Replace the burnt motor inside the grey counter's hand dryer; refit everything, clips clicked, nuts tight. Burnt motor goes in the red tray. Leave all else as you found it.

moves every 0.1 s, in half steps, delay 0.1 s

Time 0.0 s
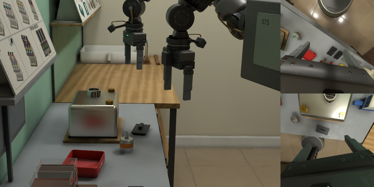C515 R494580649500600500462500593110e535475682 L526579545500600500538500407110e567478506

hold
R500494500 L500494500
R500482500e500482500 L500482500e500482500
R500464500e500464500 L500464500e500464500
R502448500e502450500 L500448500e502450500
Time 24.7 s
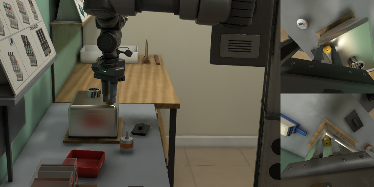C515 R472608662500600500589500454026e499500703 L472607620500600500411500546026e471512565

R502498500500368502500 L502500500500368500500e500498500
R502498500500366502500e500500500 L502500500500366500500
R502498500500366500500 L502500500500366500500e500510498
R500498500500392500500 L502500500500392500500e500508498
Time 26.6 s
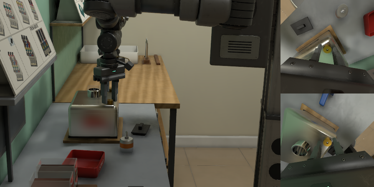C515 R472607662500600500570500571035e500498701 L473607620500600500429500429035e471514564

R502500500500526500500 L498500500500526500500
R500500500500574500500 L498500500500574500500e502480508
R500500500500614500500 L500500500500616500500
R500502500500632500500 L500498500500632500500
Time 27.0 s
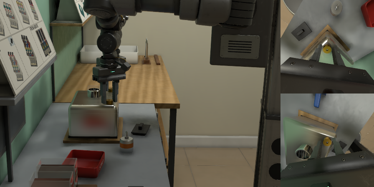C515 R472607662500600500593500537035e499500703 L473607620500600500407500464035e471511566

R502502500500634500500 L502500500500632500500
R502500500500634500500 L500498500500634500500e504472510
R502500500500632500500 L500500500500634500500
R500500500500632500500 L500498500500632500500e506466512
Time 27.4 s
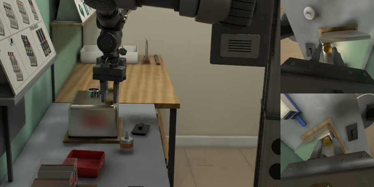C515 R472607662500600500587500451035e499507707 L473608620500600500413500550035e472506568

R500500500500634500500 L500498500500634500500
R500500500500634500500 L500498500500634500500
R500500500500634500500 L500500500500634500500e508472516
R500500500500634500500e500506502 L500500500502634500500
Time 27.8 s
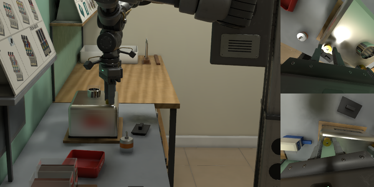C515 R472607662500600500515500401035e500513710 L473607620500600500485500599035e473501571

R500500500500634500500 L500500500500634500500e504484506
R502500500500632500500e500496498 L502500498500632500500
R502502498500634498500e500504498 L502500498500632500500e500504498
R498498500500634500500e500492496 L498496500500634500500
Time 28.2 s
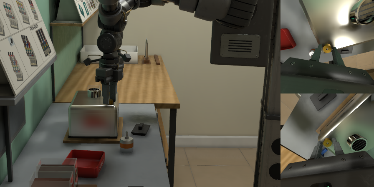C515 R472607662500600500433500426035e500513710 L473607620500600500568500574035e474498572

R500500500500634500500e500502498 L500500500500634500500e498506496
R500498500500634500500e500498500 L500500500500634500500
R500496500500634500500e500498498 L500498500500634500500e498500500
R502502500500634498500e500504498 L500502500500634500500e500502502
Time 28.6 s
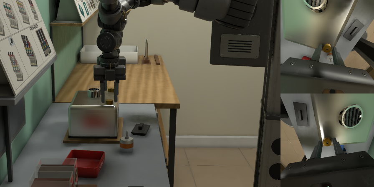C515 R472607662500600500400500507035e500513710 L473607619500600500600500492035e474498572

R500500500500634500500e500502500 L500500500500634498500e498504496
R500500500500634500500e500500500 L500500498500634498500e500500500
R500500500500606500481e500492500 L502500500500606500481
R502500500500558500500 L500500500500558500500
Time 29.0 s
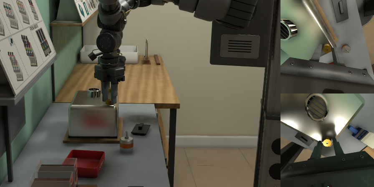C515 R472607662500600500440500580035e500513710 L473607619500600500560500420035e474498572

R502500500500518500500
R500498500 L500498500500502500500
hold
hold
R500498498500474500500 L502498498500472500500
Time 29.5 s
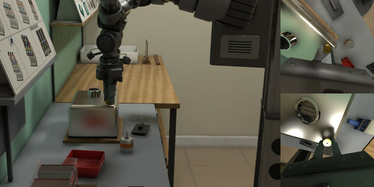C515 R472607662500600500447500585026e500513710 L473608620500600500553500415025e475497573

R500498498500426500500e498480492 L502498498500426500500
R500498498500386500500 L502498498500386500500
R500498498500370500500 L502498498500368500500
R500498498500366500500e500470488 L502498498500364500500
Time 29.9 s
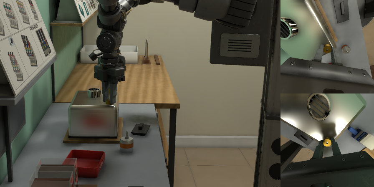C515 R472607662500600500412500547026e499509708 L473608620500600500588500452025e473501570

R500498498500364500500 L502498498500362500500
R500498498500366500500e501464482 L502498498500364500500
R500498498500366500500 L502498498500364500500
R502498498500366500500 L502498498500364500500
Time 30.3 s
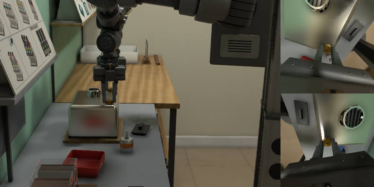C515 R472607662500600500408500460026e499502705 L472608620500600500592500539025e472507567

R502498498500366500500e500486488 L502498498500364500500e496522492
R502498498500366500500 L502498498500364500500
R502498498500366500500e500498498 L502498498498364500500
R502498498500368500500 L502498498498366500500e498516496
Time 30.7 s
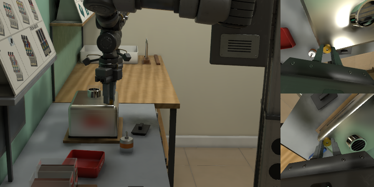C515 R471607662500600500475500403026e499500703 L472608620500600500526500596025e471512565

R502498498500366502500e500502502 L502498498500366500500e500502500
R502498500500366502500e500502502 L502498498500366500500
R502498500500364500500e500504504 L502498498500364500500e500496502
R502498500500366500500e500504502 L502498498500366500500
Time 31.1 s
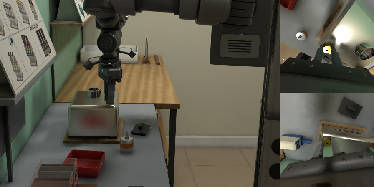C515 R472607662500600500559500420026e499500703 L472607620500600500441500581025e471513564

R502498500500366500500 L502498500500366500500e500492502
R502498500500366500500e500502500 L502498500500366498500e500498502
R502498500500368502500e500502502 L502498500500366500500
R500498500500364500500e500504504 L502498500500364500500e500498500
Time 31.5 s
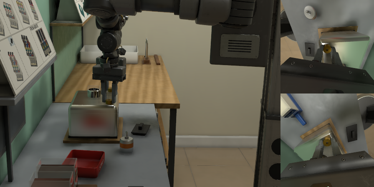C515 R472607662500600500600500497026e500500703 L473607620500600500400500504025e471513565

R500498500500366500500 L502498500500366500500
R500498500500392502500 L502498500500394500500e500502500
R500498500500440502500 L502498500500440498500
hold
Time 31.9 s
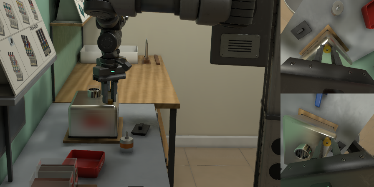C515 R472607662500600500573500569026e500498701 L473607620500600500427500432025e471513565

hold
L502498500500500500500
hold
hold
R500498500500500500510 L502498500500500500510
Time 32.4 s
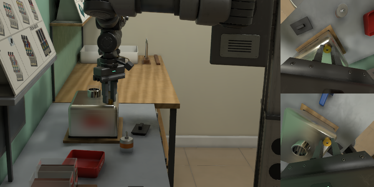C515 R472607662500600500570500571026e500498701 L473607620500600500429500429025e471513565

hold
hold
hold
R500502500500508500500 L500500500500508500500
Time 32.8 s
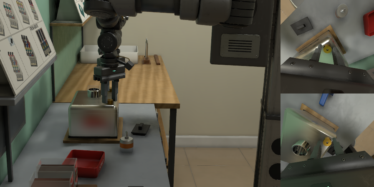C515 R472607662500600500570500571036e500498701 L473607620500600500429500429035e471513565

R500500500500550500500 L500500500500550500500
R500500500500596500500 L500500500500596500500
R500500500500626500500 L500500500500626500500e502474506
R502500500500634500500 L500500500500634500500
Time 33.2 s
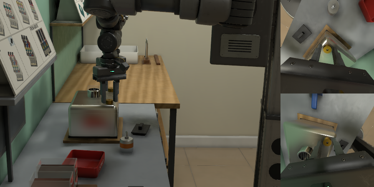C515 R472607662500600500596500526036e499501704 L473607620500600500403500474035e471511565

R502500500500634500500 L500498500500634500500
R500500500500634500500 L500498500500632500500e506470514
R500500500500634500500 L500498500500632500500
R500500500500632500500 L500500500500632500500
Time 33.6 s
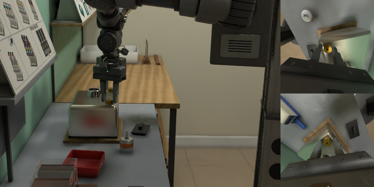C515 R472607662500600500581500441036e500508708 L473607620500600500419500559035e472505568

R500500500500634500500e500524508 L500500500500636500500e506472512
R500500500500634500500 L500500498500636500500
R500500500502634500500 L500500498500634500500
R502500500500634500500e500510502 L500500500500634500500e509472520
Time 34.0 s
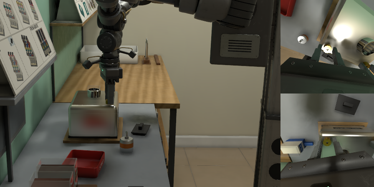C515 R472607662500600500504500400036e500513710 L473607620500600500497500600035e473500570

R500500498500634500500 L500498500500632500500e506482512
R502500500500632500500e500496500 L500498500500632500500
R502500500500634500500e500502500 L502500500500634500500e498506496
R500500500500632500500e500494498 L500500500500634500500
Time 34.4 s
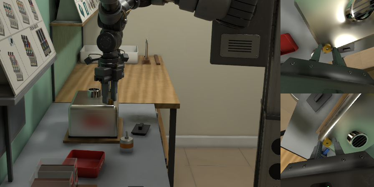C515 R472607662500600500425500434036e500513710 L473607620500600500575500566035e474498572

R500498498500636500500e500500498 L500500500500634500500e496506492
R500500498500634500500e498492496 L500500498500634500500
R500498500500632500500 L500500500500632500500e498504496
R500500500500632500500e500500502 L500498500500634500500
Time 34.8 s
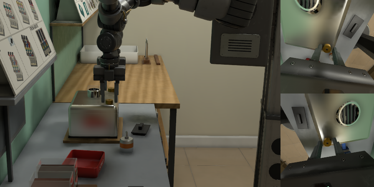C515 R472607662499600500402499518036e500513710 L473607620500600500598500481035e474497572

R502502502498634498500e500504502 L502500500500634498500e498508492
R500498500498626500480e500494502 L500498500500624500480
R500498500500584500500 L500500500500582500500e498504498
R500500498500538500500 L500500500500538500500
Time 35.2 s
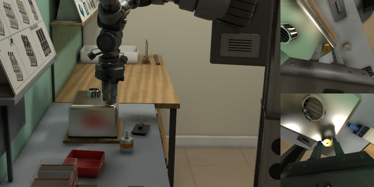C515 R472607662500600500444500583027e500513710 L473607620500600500556500417033e474497573

hold
hold
hold
R502504500500490500500 L500500498500492500500
R502502500500448500500e500484496 L502500498500450500500
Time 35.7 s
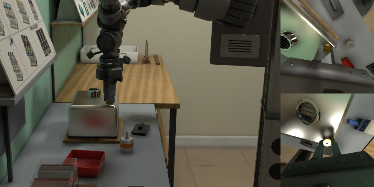C515 R472607662500600500447500585026e500514710 L473607620500600500553500415026e474498572

R502502500500402500500 L502500498500404500500
R502502500502372500500 L502500498500374500500
R502502500502364500500e498470484 L502500498500366500500e492522490
R502502500500364500500 L502498498500364500500
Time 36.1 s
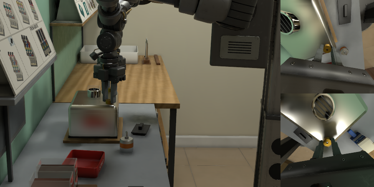C515 R472607662500600500407500537026e500509708 L473607620500600500593500463026e473502569

R502502500500366500500 L502498498500366498500
R502502500502366500500e499472480 L502498498500364498500
R502502500502366500500 L502498498500366500500
R500502500500364500500e501464478 L502498498500364500500
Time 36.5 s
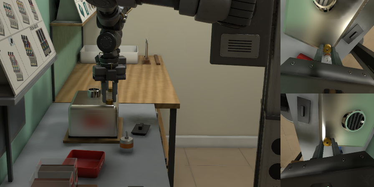C515 R472607662500600500413500450026e499503705 L472607620500600500587500549026e472508566

R500502500500366500500e500478486 L502498498500364498500
R500500500500366502500e500488490 L502498498500366498500
R500500500500366502500e500498498 L502498498500364498500e498516494
R500500500500364500500e500496496 L502498498500364500500e500500498
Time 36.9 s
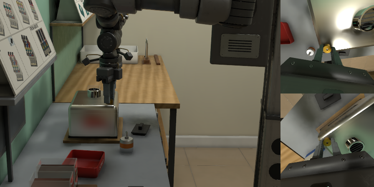C515 R472607662500600500485500401026e500499703 L472607620500600500516500599026e471512565

R500500498500366500500e500504502 L502498500500366500500
R500500498500364500500 L502496500500364500500e500494500
R500500498500366500500e500502502 L502496500500364498500e500498498
R500500498500368502500e500502504 L502496500500366500500e500496500
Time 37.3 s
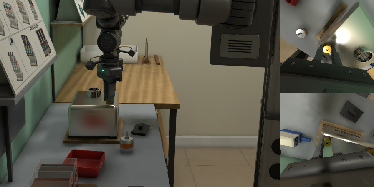C515 R472607662500600500569500427026e500499702 L472607620500600500432500573026e471512565

R500500498498368500500e500504506 L502496500500366500500e500498500
R500500498500364500500e500502502 L502496500500364500500e498500498
R502500498500364500500 L502496498500366500500e500492498
R500498498500366500500e500500500 L500498500500366500500
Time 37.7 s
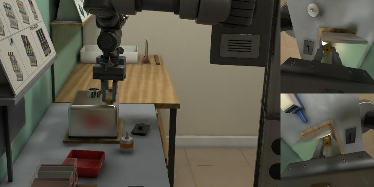C515 R472607662500600500600500508026e500499703 L473607620500600500400500493026e471512565

R502498498500374500500 L500498500500374500500
R502498498500416500500 L500500500500416500500
L502500498500462500500
hold
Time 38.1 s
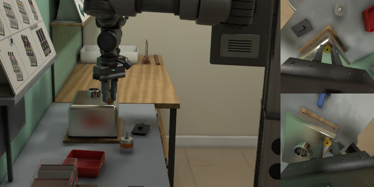C515 R472606662499600500571500570026e500498702 L473607620500600500429500430026e471514564

hold
R502500498498500500500 L500500500
hold
hold
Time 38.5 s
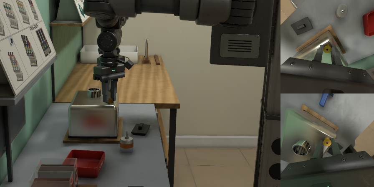C515 R472607662499600500570500571026e500498702 L473607620500600500429500429026e471514564

R502488498 L500488500e500480500
R504472498500502498500 L500472498e502462500
R510448498500508498500 L498446492500506500500e504438492
R524438499500514500500 L497438480500514500500e507434480
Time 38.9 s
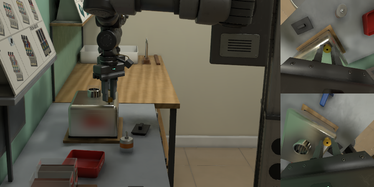C515 R472603662500600500570500571026e501494703 L472603620500600500429500429026e471508564

R554468502500526500500 L487470452500526500500
R584516504500538500500 L478520423500536500500
R588564505500546498500 L474566415500546498500
R572588502500552500500 L476588427500550498500
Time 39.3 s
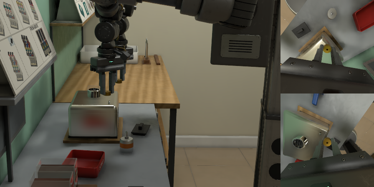C515 R484600662499600500583500556026e502495708 L470601609500600500417500444026e471506553

R560602500500554498500 L480602441500554500500
R552606501500554500500 L483606450500554502500
R544610503500550500500 L487608456500550502500
R536610501500544500500e502622514 L491608460500544502500
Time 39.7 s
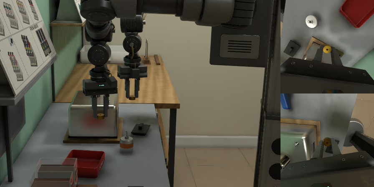C515 R495620663500600500597500523026e499514709 L466620598501600500403500477026e471519547

R522598501500532500500 L493596472500532500500
R512582500500522500500 L496582484500522500500
R502554502500510502500 L498554496
R502534500 L502536498500504502500
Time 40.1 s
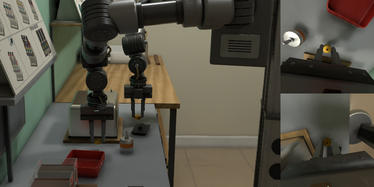C515 R499638663501600500600499503026e501531710 L464638593501600500400501497026e472530547

R500516500 L500514500
hold
hold
hold
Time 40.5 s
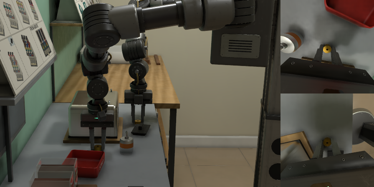C515 R499641663500600500600500503026e501532710 L464641593500600500400500497026e472532547

hold
R500500500
L500502500
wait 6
R500500500500500500517 L500502500500500500516
R500502500
R500504498
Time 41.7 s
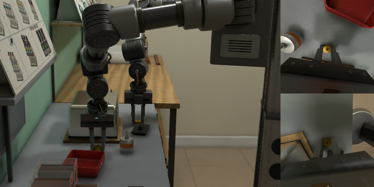C515 R499641663500600500600500503030e501532710 L464641593500600500400500497031e472532547

hold
R500496500 L500494500
R500478500 L500476500
R500456500500504500506 L498450498500504500495
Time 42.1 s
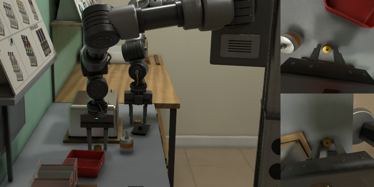C515 R499641663500600500600500503043e501532710 L464641593500600500400500497042e472531547

R496426498500518500500 L494420492502518500500
R492406498500534500506 L492400484500534500489
R484394494500552500500e500456508 L489388478500548500500e501404470
R478392489500564500507e502422506 L485386476500556500500e507398472
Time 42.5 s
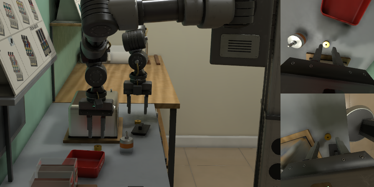C515 R498626662500600500599500488055e501521713 L463625591499600500401499512031e471517542

R472394489500574500500e502412500 L483386473500558498500
R464394487500580500507e502410490 L483392473500554498500
R451412477500584498500 L487410476498540498500
R429430470500586498500 L490434484500526500500
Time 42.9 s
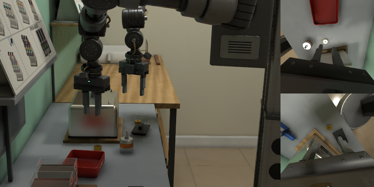C515 R492606660500600500581500442069e501505712 L460604586500600501412500547031e474499536

R411460463500586498500 L496468494
R399478461500582500500
R395492457500576500500
R399496459500566502500
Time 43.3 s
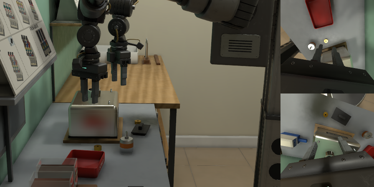C515 R474598653501600500537499407069e498505702 L459597585500600501416500554031e475496534

R413496463500552502500
R431496472502536502500
R456498483502520502500
R476502491
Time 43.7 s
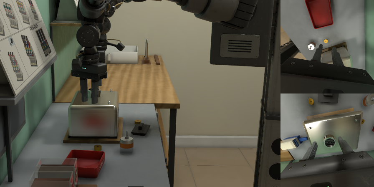C515 R458597646500600500505500400069e496507689 L459598584500600501416500554031e475496534

R490502496500502500500
hold
R500500500
R500500500500500502500
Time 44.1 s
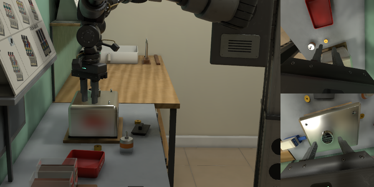C515 R456597646501600500502500400069e496508687 L459598585500600501416500554031e475496534

hold
hold
hold
hold
hold
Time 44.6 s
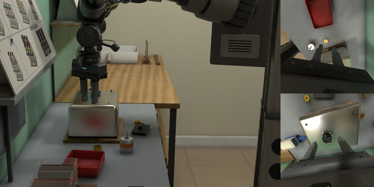C515 R456597646500600500502500400069e496508688 L459598584500600501416500554031e475496534

hold
R502502500
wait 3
R500518500
R500536500
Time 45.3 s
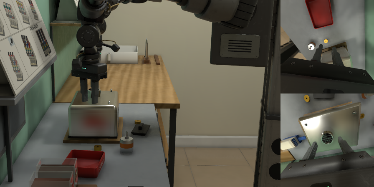C515 R456597646500600500502500400069e496509688 L459598584500600501416500554031e475496534

R500548500
R498542502
R500536502
R500522500
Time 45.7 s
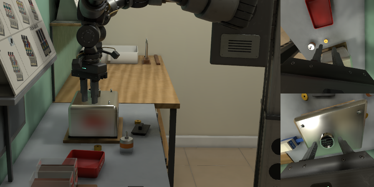C515 R456606646500600500502500400069e496514687 L459598584500600501416500554031e475496534

R502512500
hold
R500500500
R500498500500500500471
